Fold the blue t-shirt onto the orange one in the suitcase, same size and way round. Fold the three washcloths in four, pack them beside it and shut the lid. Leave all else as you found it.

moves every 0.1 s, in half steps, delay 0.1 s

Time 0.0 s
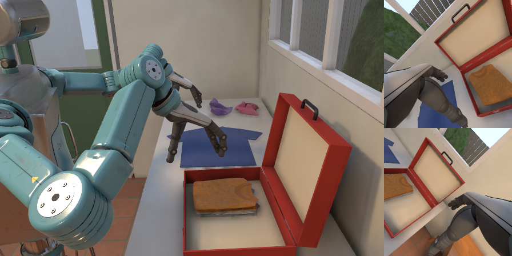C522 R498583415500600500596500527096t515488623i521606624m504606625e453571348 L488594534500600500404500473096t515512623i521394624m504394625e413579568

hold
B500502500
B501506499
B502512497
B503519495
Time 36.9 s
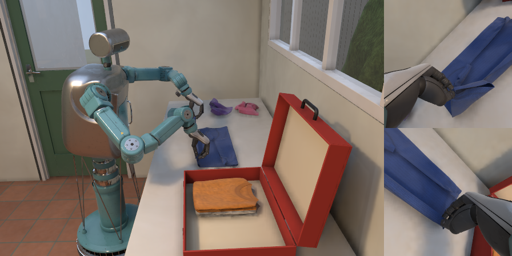C522 R500673586477597500597523499000t517542623i521556625m504554623e434639540 L499657675486599500401486501000t517457622i522443625m504446623e453609744

R513504500499500508500 L538510499
R513504500501500507500 L537514500500500503500
R511506501501500507500 L537518500500500506500
R513506500501500507500 L537522500
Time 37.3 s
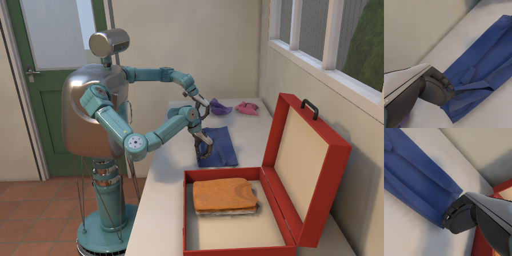C522 R502674586471596500596529499000t517542623i521556625m504554623e437638542 L507660675482598500402482501000t517457622i522443625m504446623e455610740

R513508500499500508500 L537524500501500504500
R510510499499500508500 L535528501
R510510499500500506500 L534530500500500503500
R510510499500500506500 L531530500500500503500
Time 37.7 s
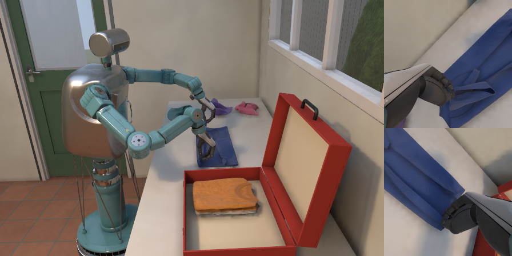C522 R505676586466594500594534499000t516542623i521556625m504553623e440638545 L514665675479598500402479501000t517457622i522443625m504446623e457612735

R511510501500500506500 L528532499500500503500
R510512499500500506500 L528532499500500503500
R510512499500500506500 L527532501500500503500
R507512499500500506500 L526532499500500503500
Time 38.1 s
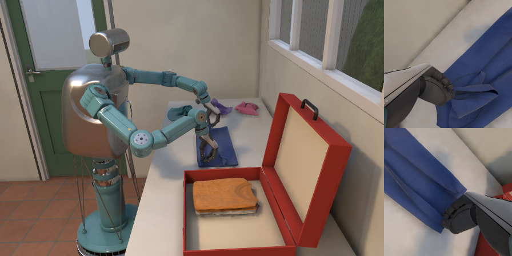C522 R507678586461592500592539499000t516542623i521556625m504553623e442637548 L520672675476597500403476501000t517457622i522443625m504446623e459615730

R506510500501500504500 L524532500500500503500e508506475
R507510499501500504500 L521530500
R507510499 L518530500500500500500
R506508500500500503500 L513526500
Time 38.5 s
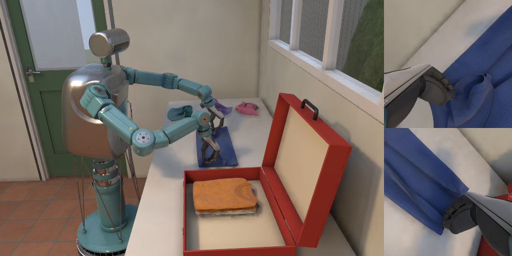C522 R508680586458591500591542499000t516542623i521556625m504553623e443637549 L525679675475597500403475501000t517457622i522443625m504446623e460617725

L507512499500500500500
hold
L500500500
R500502500
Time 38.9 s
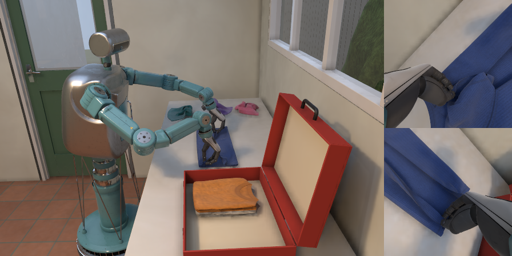C522 R508681586458591500591542499000t516542623i521556625m504553623e444637550 L526680675475597500403475501000t517457622i522443625m504446623e460618724

hold
hold
hold
R501500502 L507500499
R503500500 L516500500
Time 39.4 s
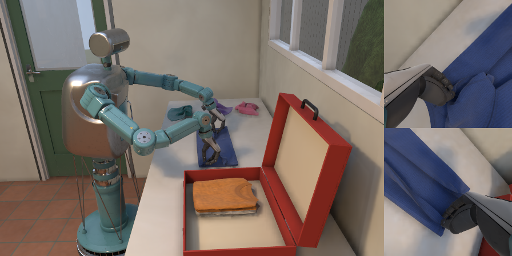C522 R508681586458591500591542499000t516542623i521556625m504553623e444637550 L526680675475597500403475501000t517457622i522443625m504446623e460618724

R506500500 L518500500
R504500499 L518500500
R503500500
hold
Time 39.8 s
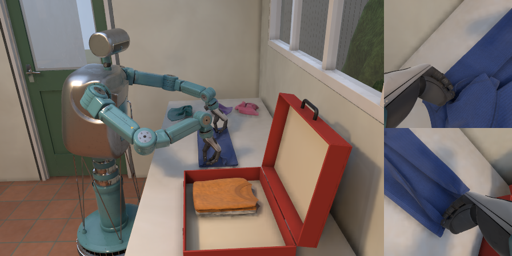C522 R509681586458591500591542499000t516542623i521556625m504553623e444636551 L530680675475597500403475501000t517457622i522443625m504446623e461617721

hold
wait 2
R503500500 L504500499t500491497i499509497m500502500
R506500500500500497500t500508497i499493497m501500500 L507498499501500502500t500492497i499508497m500501500
R507500499t499499500i500499499m500504501 L508498501t500496498i499506498m500499500
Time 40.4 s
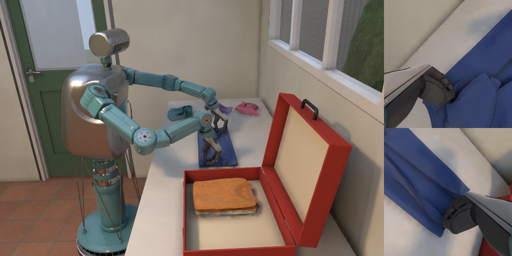C522 R509681586458591500591542499000t516542623i521556625m504553623e444636551 L530680675475597500403475501000t517457622i522443625m504446623e461617720

R507500499500500497500t499493502i500504501m500506502 L508498501t499504501i499500500m500496501
R507498499t499488502i500507501m500509502 L508500501t499512502i500494501m500492502
R507498499500500497500t499491502i500505501m500505501 L507500499t499510503i500495501m500494502
R507498499499500496500t500491500i500507500m500507500 L507498499t499512502i500491501m500492501
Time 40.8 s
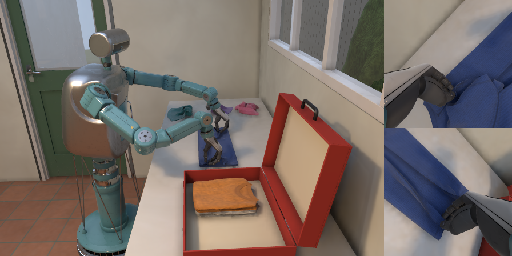C522 R511681586460592500592540499012t515534624i521561626m504561625e445636551 L532680675474597501403474501008t516464623i521440625m504440625e462617717

R508500501t500498500i500501500m500501500 L507498499t500504500i500498500m500498500
R507500502500500497500t500495500i500506500m500506500 L508498501t500507500i500494500m500494500
R508498501500500497500t500496500 L508500501499500498500m500495500
R516494500499500493500t500496500 L513494500499500493500
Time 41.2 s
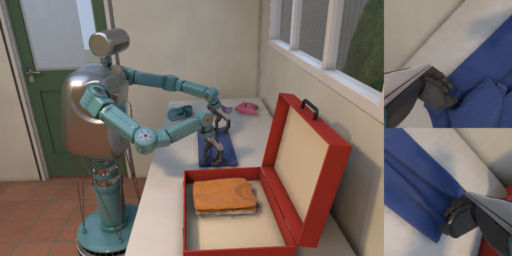C522 R513681586462592500592538499023t515528625i521566626m504566625e445636551 L533680675474597501403474501023t515472624i521434626m504434625e462617716

R524490500501500489500 L516488500501500489500
R521484500501500486500 L511478501500500487500
R513474500501500486500e495502494 L503468500498500488500
R506460500500500484500e494500490 L493450501501500492500
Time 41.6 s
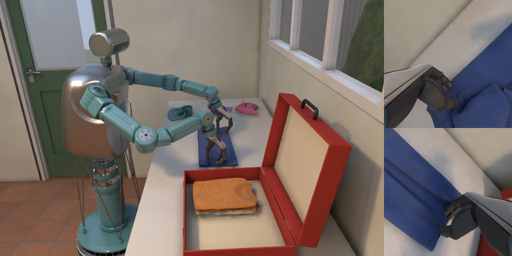C522 R517678586470595500595530499029t515525624i521569626m504569625e445635551 L536676675481598500402481501029t515475625i521432626m504431625e462615719

R502446499500500484500e494494484 L487436500500500494500
R500438497500500484500 L480430501
R497436500500500487500 L474434501500500497500
R493438504499500490500 L467438499500500497500e495468534
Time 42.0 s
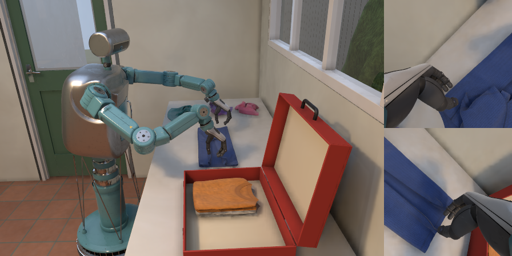C522 R518668586479598500598521499029t515525624i521569626m504569625e444634548 L534665675485599500401485501029t515475625i521432626m504431625e461611724

R488444508499500493500 L460444500500500497500e491470536
R481448508500500494500 L453448501500500497500e488476539
R474448512500500494500 L446454501e487480537
R468452514 L440460501499500498500
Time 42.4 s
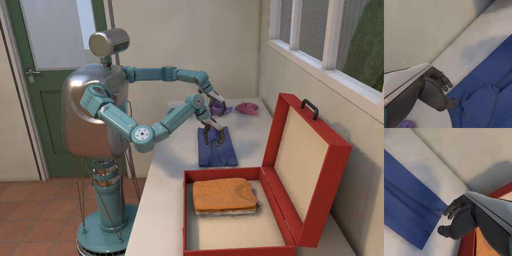C522 R515655587486599500599514499029t515525624i521569626m504569625e444631545 L524652675489599500401489501029t515475625i521432626m504431625e459604734

R463456516499500496500e500478482 L438462501500500497500
R460462518e499478480 L438468501
R462466517500500497500e498484486 L440474501500500500500
R462470517500500497500e498484488 L443480501
